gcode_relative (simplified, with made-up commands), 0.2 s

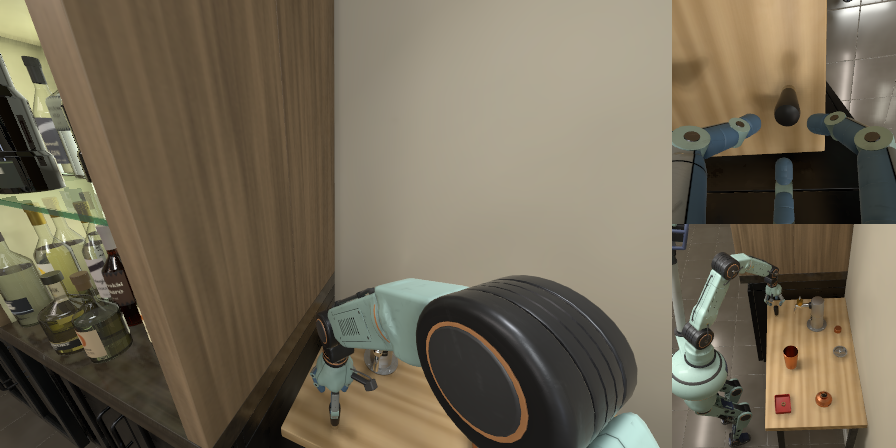R 459 202 118, 9 4 -100, -51 86 -1, 50, tips 0 -33 147, 28 16 146, -28 16 146. Camera 67 207 727, 94 -3 -34, -3 -100 0

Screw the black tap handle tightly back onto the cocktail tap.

G91 G1 X0.0 Y-0.1 Z-5.5 A-1.6 B4.1 C4.4 S49.9
